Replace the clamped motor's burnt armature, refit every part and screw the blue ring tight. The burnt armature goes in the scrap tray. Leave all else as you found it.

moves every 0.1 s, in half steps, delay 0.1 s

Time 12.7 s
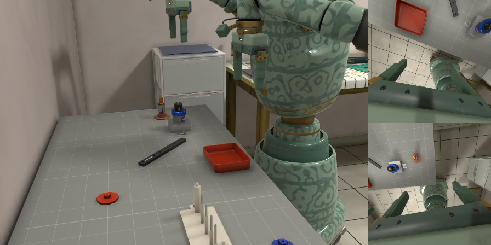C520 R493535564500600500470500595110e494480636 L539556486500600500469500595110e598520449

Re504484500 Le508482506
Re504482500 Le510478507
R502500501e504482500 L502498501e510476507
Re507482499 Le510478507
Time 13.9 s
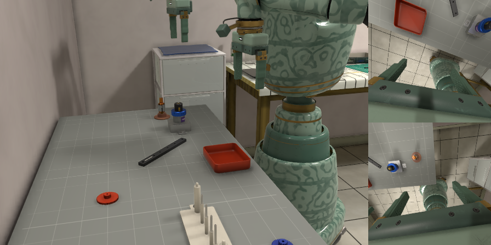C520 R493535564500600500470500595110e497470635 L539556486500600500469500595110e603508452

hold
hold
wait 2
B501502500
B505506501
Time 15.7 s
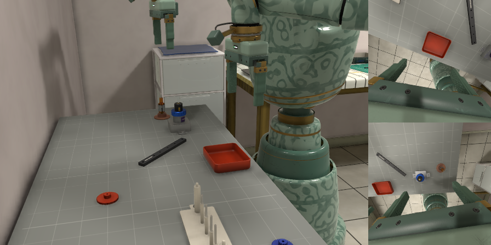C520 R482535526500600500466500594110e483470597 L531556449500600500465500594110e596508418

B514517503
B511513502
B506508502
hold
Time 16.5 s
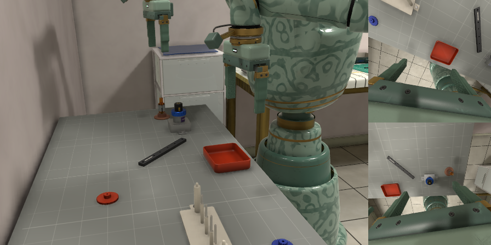C520 R479535514500600500465500594110e479470585 L529556439500600500464500593110e594508408

hold
hold
hold
hold
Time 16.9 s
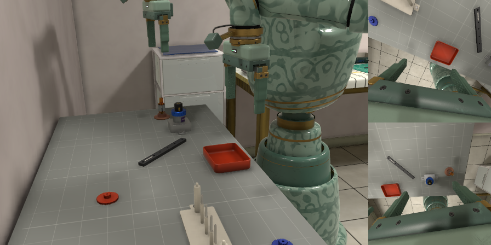C520 R479535514500600500465500594110e479470585 L529556438500600500464500593110e594508408

R506508501500532500495 L492500511505512512493
R514518503500564500489 L483500523512524524484
R519524503500584500500 L478500529514532533500
R520526504500594500493 L476500532515536535490
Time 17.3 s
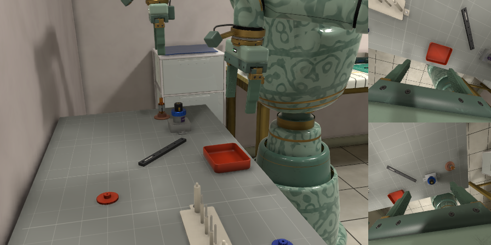C520 R481537514500600500496500600099e479472585 L526556441489599506475491596094e597508408

R520528504500598500500 L474500536517538536500
R520528504500598500494 L474498536518538539491
R520528501500598500500 L475496534518536539500
R520528501500598500493 L477496535517536536491
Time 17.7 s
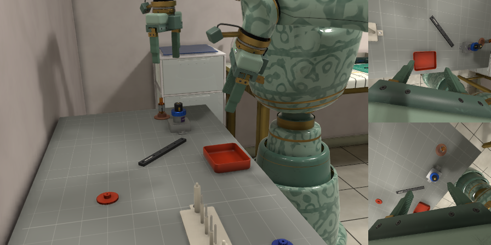C520 R485544515500600500564500577086e477477585 L520556449467591524508477597075e605508408

R519530503500600500500 L476496537516538538500
R516530504500598500494 L478494538518536539490
R514530503500600500500e496544500 L478494536519536537500
R512530502500600500493e496548503 L479494534517536536492
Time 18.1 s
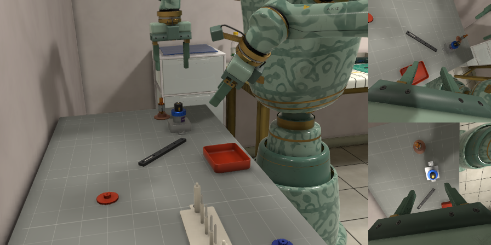C520 R488550515500600500599500513073e476484585 L515555456453575546541472587056e609507409

R510532503500598500500 L479494534516536538500
R508534502500598500497 L482494534516536538500
R508534502500600500500 L484494534516538538500
R506532501500598500500 L484494534516538538500
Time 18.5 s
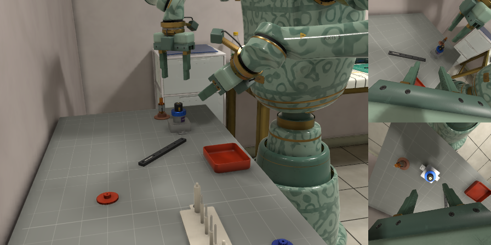C520 R490558516500600500581500441063e476495586 L511554464451555568570478568048e608514411

R504532500500598500500 L486494535516538538500
R503534499500598500500 L487494534516536538500
R502534501500598500500 L489494528514532533500
R502532501500594500500 L490496522511524526500
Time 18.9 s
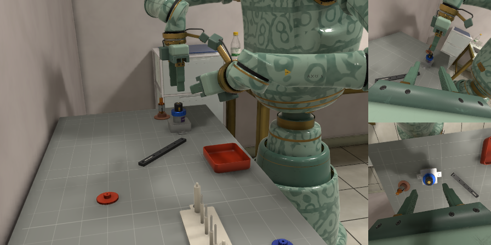C520 R491565515500600500520500402063e476505586 L508554471460532586590493544048e602529416

R502526501500578500500 L495498513506514514500
R502520501500558500500
R500512500502536501500 L502498501
R500506500500518500500
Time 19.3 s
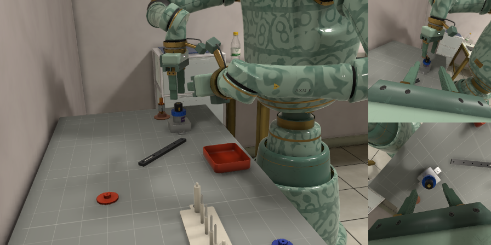C520 R491571516500600500467500406063e478513587 L507553473466525590593500535048e598535419

R500500500500508500500
hold
hold
hold
R502508501500528500500
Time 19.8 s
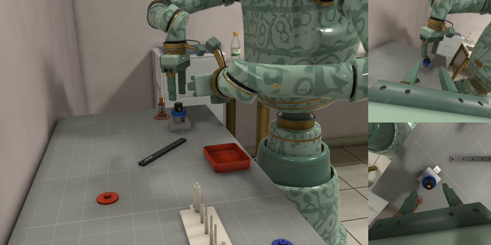C520 R491571516500600500462500408063e478514586 L507553473466526590593500536048e598535419

R502518501500556500496
R502526501500574500500
R502526501500582500494e507526504
R501526503500586500500e504514502
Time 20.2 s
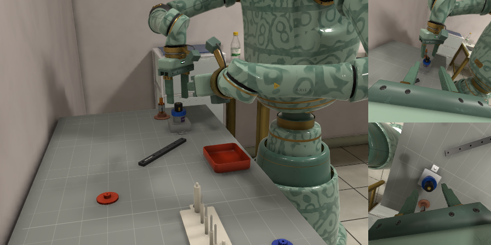C520 R491575516500600500432500427059e480519587 L507553473466526590593500536048e598535419

R501528503500588500500e508522502
R502528501500588500500e516536504
R502526501500582500500
R500522500500568500500
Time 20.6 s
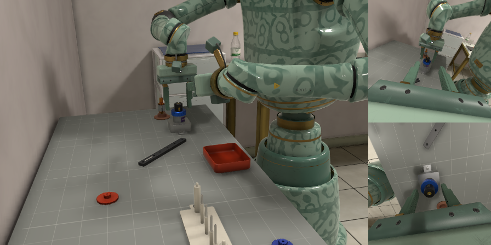C520 R491581516500600500401500484057e482525587 L507553473466526590593500536048e598535419

R502516501500550500500
R502508501500530500500
R502504501500516500476
hold
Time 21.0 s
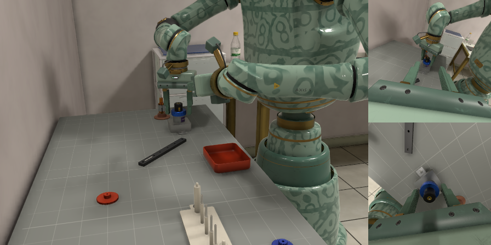C520 R491585516500600500403500524057e485530588 L507553473466526590593500536048e598535419

hold
hold
R500500500
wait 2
R500500500500450500500
R502500501500400500500
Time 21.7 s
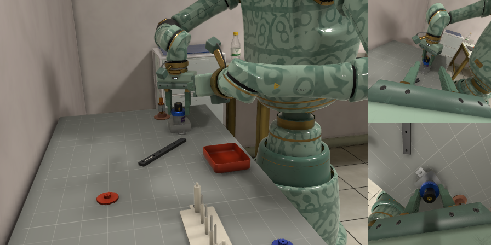C520 R491585516500600500404500526044e485531588 L507553473466526590593500536048e598535419

R502500501499382502500
R502500501499382502500
R500500500499382502500
R500500500499380502500
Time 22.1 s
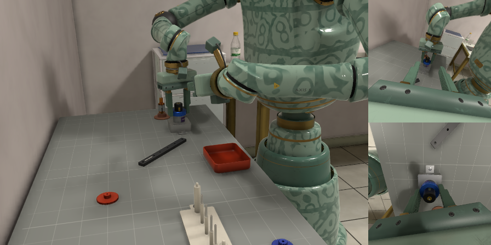C520 R491585516500600500414500449044e482523587 L507553473466526590593500536048e598535419

R500500500499382502500
R501500498497382501500
R503500499497382501500
R503500499497382501500
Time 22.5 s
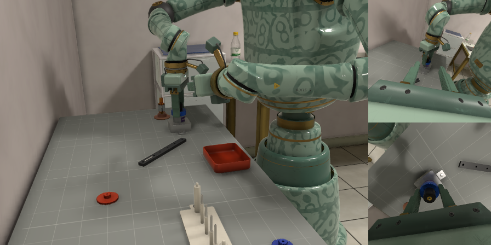C520 R491585516500600501487501401044e479515585 L507553473466526590593500536048e598535419

R503500499497382501500
R503500499498382499500
R503500499498382499500
R503500499498382499500
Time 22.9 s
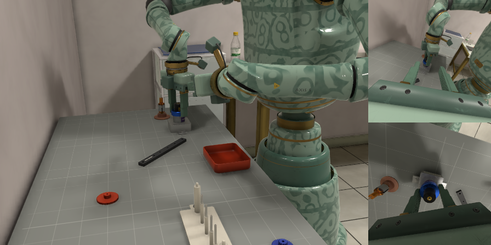C520 R491585516500600501569501428044e478508582 L507553473466526590593500536048e598535419

R503500499498382499500
R504500500498382499500
R504500500499382497500
R504500500499382497500
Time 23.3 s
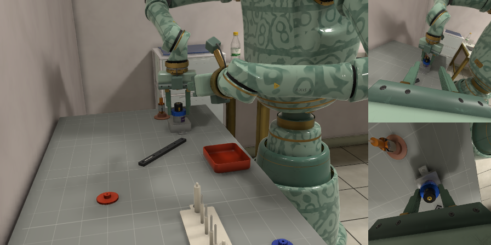C520 R491585516499600500600501508044e477501580 L507553473466526590593500536048e598535419

R504500502499382497500
R504502502501382498500
R504502502500382500500
R504502502500382500500
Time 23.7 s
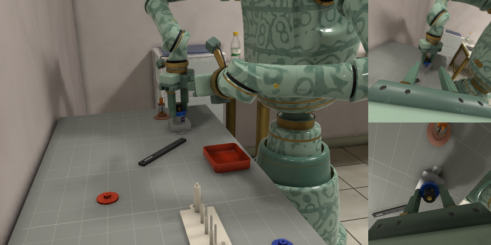C520 R491585516500600500556500583044e477495577 L507553473466526590593500536048e598535419

R504502502500382500500
R503502504500380500500
R503502504500382500500
R503502504500382500500
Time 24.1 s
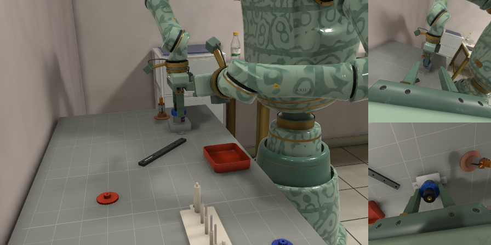C520 R491585516500600500469500595044e478491575 L507553473466526590593500536048e598535419

R503502504500382500500
R503502504500390500500
R503502504500432500500
R503502504500476500500
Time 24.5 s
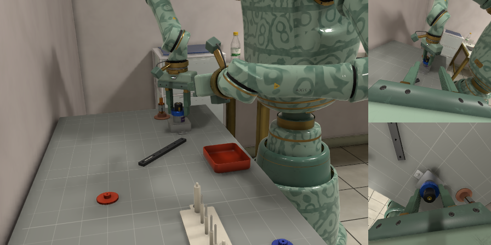C520 R491585516500600500408500538044e479487572 L507553473466526590593500536048e598535419

hold
hold
R502498501500500500500
hold
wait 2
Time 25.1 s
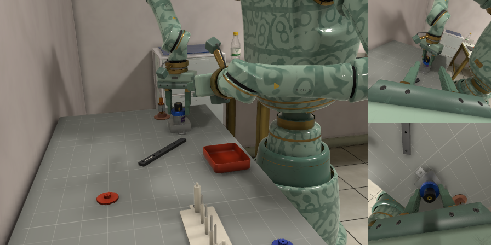C520 R491585516499600500404500527044e479486572 L507553473466526590593500536048e598535419

R502498501500500500500
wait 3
R502498501500500500510
R502498501500500500509
hold
R498500499500534500500
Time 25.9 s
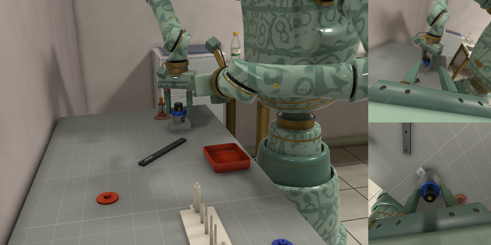C520 R491585516500600500404500527053e479486572 L507553473466526590593500536048e598535419

R499500497501582498500
R501500498501608498500
R500500500500616500500
R500500500502616501500
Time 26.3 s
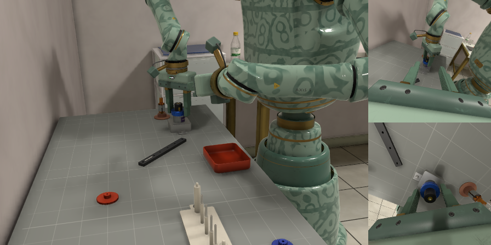C520 R491585516500600500429500570053e479489573 L507553473466526590593500536048e598535419

R502500501502616501500
R502500501500616500500
R500498500500618500500
R500498500500618500500
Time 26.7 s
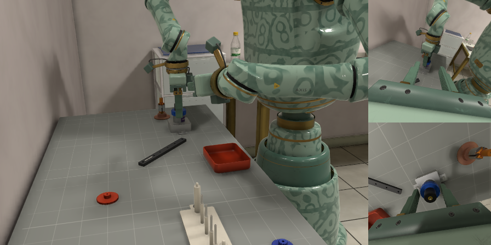C520 R491585515500600500509500600053e478492575 L507553473466526590593500536048e598535419

R500498500500616500500
R502500501500616500500
R502500501502618501500
R502500501502616501500
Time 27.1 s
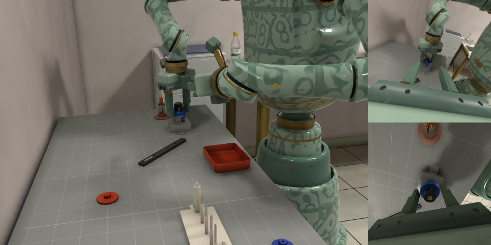C520 R491585515501600500583500556053e477497578 L507553473466526590593500536048e598535419

R500498500500616500500
R500500500500616500500
R500500500500616500500
R500500500502618501500
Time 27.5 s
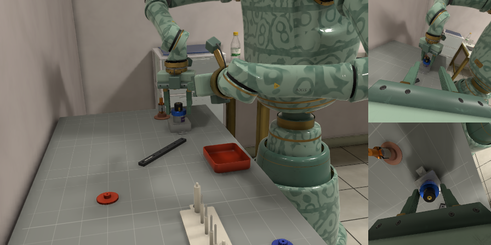C520 R491585516501600500596499471053e477502581 L507553473466526590593500536048e598535419

R502498501502616501500
R502498501500616500500
R500500500500618500500
R501500498500616500500
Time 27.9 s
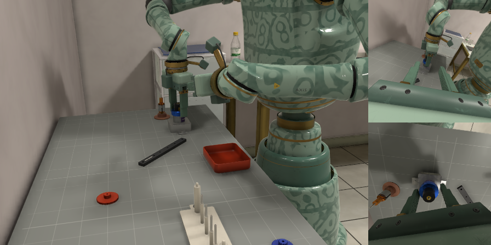C520 R491585516500600500538500408053e478509583 L507553473466526590593500536048e598535419

R501500498500618500500
R502498501500618500500
R501498503503616499500
R502500501501616498500
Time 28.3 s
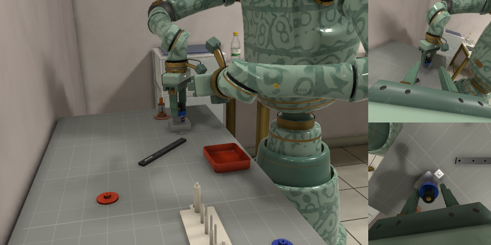C520 R491585515500600499452499412053e479516585 L507553473466526590593500536048e598535419

R501500498500618500500
R500500500502616501500
R500500500502616501500
R502500501500590500500
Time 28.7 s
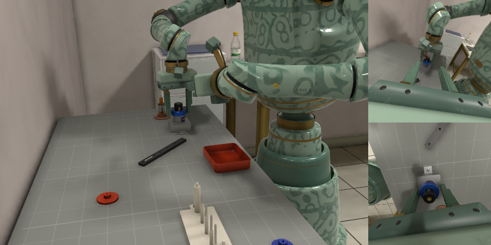C520 R491585515500600500402500481053e482524586 L507553473466526590593500536048e598535419

R502498501500550500482
R500498500500520500500
R500500500500506500500
hold
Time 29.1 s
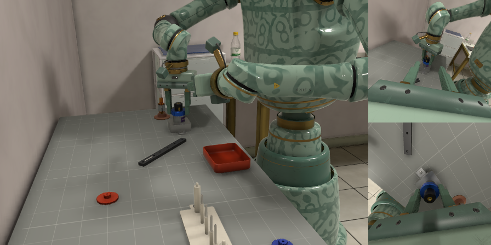C520 R491585516500600500403500526044e484528587 L507553473466526590593500536048e598535419

hold
R503500499500468500500
R503500499500420500500
R503500499500390500500
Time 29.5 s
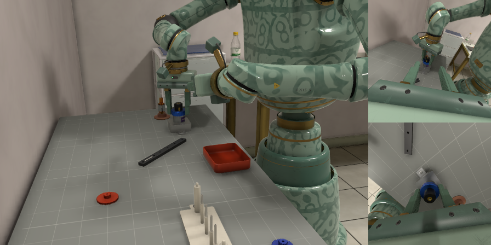C520 R491585516500600500402500518044e483527587 L507553473466526590593500536048e598535419

R500500500498382499500
R500500500498382499500
R500500500499382502500
R498500499499382502500
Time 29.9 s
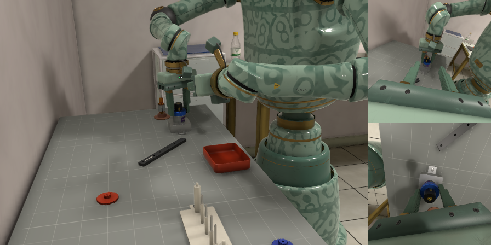C520 R492584516500600500422500437044e480519586 L507553473466526590593500536048e598535419

R498500499499382502500
R498500499497382501500
R499500497497382501500
R499500497497384501500
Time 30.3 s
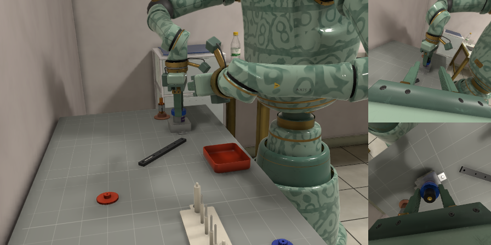C520 R492584516501600501501501400044e478512584 L507553473466526590593500536048e598535419

R497500496497382501500
R498500495497382501500
R498500495496382500500
R500500496496380498500
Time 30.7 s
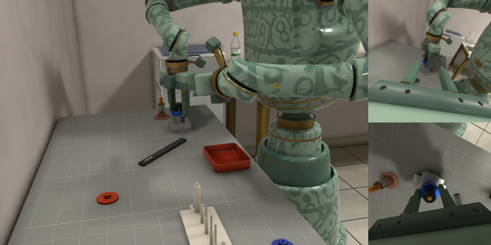C520 R491584516500600501578501437044e477504581 L507553474466526590593500536048e598535419

R500500496496380498500
R501500494496380498500
R503500495498382499500
R503500495498380499500
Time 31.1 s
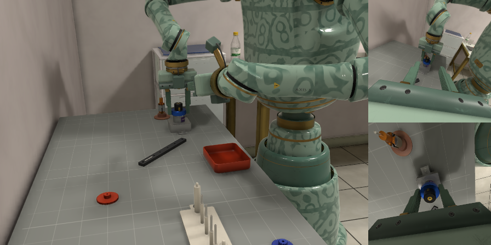C520 R491584516500600501598500521044e477498579 L507553474466526590593500536048e598535419

R503500495498382499500
R505500496498382499500
R505500496499382497500
R504502497499382497500
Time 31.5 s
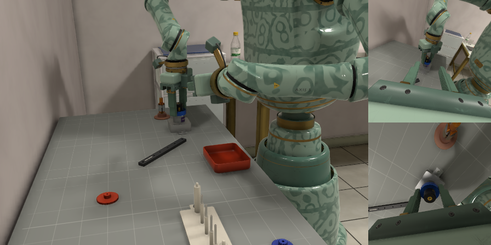C520 R491584516499600500544500590044e478493576 L507553473466526590593500536048e598535419

R504502497498380499500
R505502498500380500500
R505502498500380500500
R504502500498382499500
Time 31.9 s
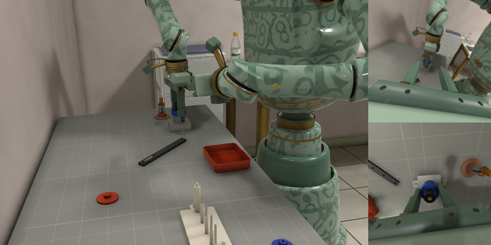C520 R491584516500600501457499590044e479489573 L507553473466526590593500536048e598535419

R504502500498382499500
R504502502498414499500
R504502502500460500500
R502502501501490498500
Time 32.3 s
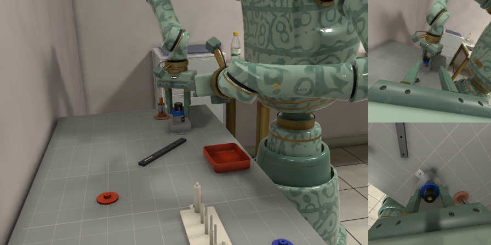C520 R491584515499600500405499532044e480486572 L507553473466526590593500536048e598535419

hold
hold
R502502501500502500510
R504502502500502500509
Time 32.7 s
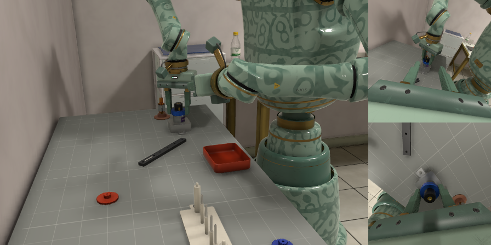C520 R491584515499600500404499528044e480486571 L507553473466526590593500536048e598535419

hold
R502498501501530498500
R500496500501578498500
R498496499500608500500
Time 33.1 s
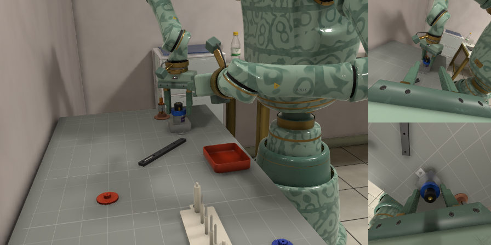C520 R491584516500600500407500536053e480486572 L507553473466526590593500536048e598535419

R500498500500616500500
R502500501500618500500
R502500501500618500500
R500500500500616500500
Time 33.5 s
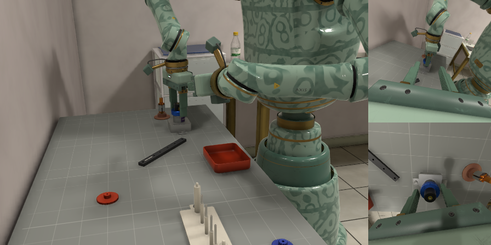C520 R491584515500600500466500594053e479489574 L507553473466526590593500536048e598535419

R500500500502618501500
R500498500502616501500
R500498500500616500500
R502500501500616500500
